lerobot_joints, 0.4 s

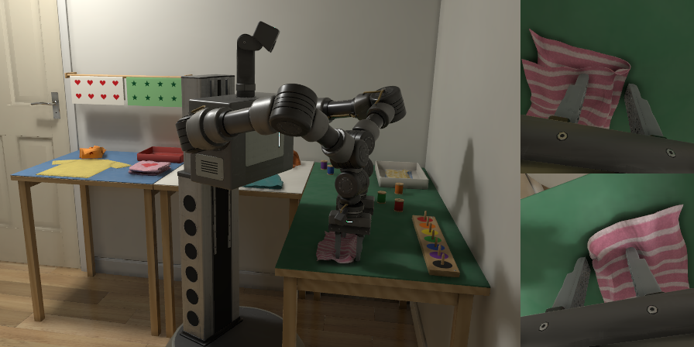R joints 108 11 -127 103 -54 11 68, 506 -122 776, 0 0 -100, -93 -36 0, 44. L joints 102 3 -113 106 -65 6 123, 447 34 776, 0 1 -100, 93 37 0, 44. Torso joints 603. Base. Camera 1052 -1286 1332, -57 78 -25, 81 59 1
{"right_j1.pos": 108.3, "right_j2.pos": 10.9, "right_j3.pos": -127.2, "right_j4.pos": 102.5, "right_j5.pos": -53.8, "right_j6.pos": 10.9, "right_j7.pos": 67.7, "right_grip.pos": 40, "left_j1.pos": 102.0, "left_j2.pos": 2.6, "left_j3.pos": -113.2, "left_j4.pos": 105.6, "left_j5.pos": -65.4, "left_j6.pos": 5.9, "left_j7.pos": 123.2, "left_grip.pos": 40, "t1.pos": 603.3, "forward.pos": 0.0, "left.pos": 0.0, "turn_left.pos": 0.0}

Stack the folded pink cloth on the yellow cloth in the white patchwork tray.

{"right_j1.pos": 107.7, "right_j2.pos": 10.8, "right_j3.pos": -127.4, "right_j4.pos": 102.1, "right_j5.pos": -53.7, "right_j6.pos": 10.5, "right_j7.pos": 67.5, "right_grip.pos": 40, "left_j1.pos": 101.4, "left_j2.pos": 2.5, "left_j3.pos": -113.5, "left_j4.pos": 105.2, "left_j5.pos": -65.2, "left_j6.pos": 5.5, "left_j7.pos": 122.9, "left_grip.pos": 40, "t1.pos": 603.2, "forward.pos": 0.0, "left.pos": 0.0, "turn_left.pos": 0.0}
